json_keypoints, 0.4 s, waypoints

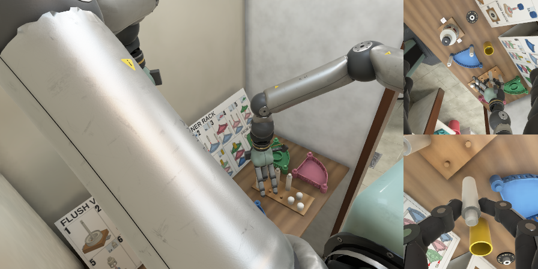R 566 -162 133, 1 1 -100, -93 36 0, 13, tips 0 -16 144, 23 89 140, 0 15 146, -23 89 140. L 599 172 536, -1 0 -100, 88 -47 -1, 126, tips 0 76 145, 23 -74 147, 0 -74 147, -23 -74 147. Base. Camera 80 309 916, 68 -36 -64, -55 -83 -12
{"right": {"points": [564.9, -163.3, 253.4, 581.3, -168.3, 133.5, 550.3, -156.3, 133.4], "thumb": [0.0, -16.3, 143.8], "index": [23.0, 89.1, 139.9], "middle": [0.0, 14.5, 146.1], "ring": [-23.0, 89.1, 139.9]}, "left": {"points": [600.0, 172.4, 655.8, 663.4, 138.2, 535.2, 534.4, 206.8, 536.5], "thumb": [0.0, 75.7, 144.9], "index": [23.0, -74.1, 146.5], "middle": [0.0, -74.1, 146.5], "ring": [-23.0, -74.1, 146.5]}, "base": [0.0, 0.0, 0.000]}

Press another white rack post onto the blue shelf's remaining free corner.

{"right": {"points": [529.5, -124.6, 250.9, 538.8, -127.4, 130.9, 519.6, -120.2, 131.0], "thumb": [0.0, 2.7, 134.9], "index": [23.0, 84.7, 142.6], "middle": [0.0, -18.5, 127.1], "ring": [-23.0, 84.7, 142.6]}, "left": {"points": [600.8, 173.5, 655.6, 663.4, 138.1, 534.9, 534.9, 207.6, 536.3]}, "base": [0.1, 0.4, 0.000]}
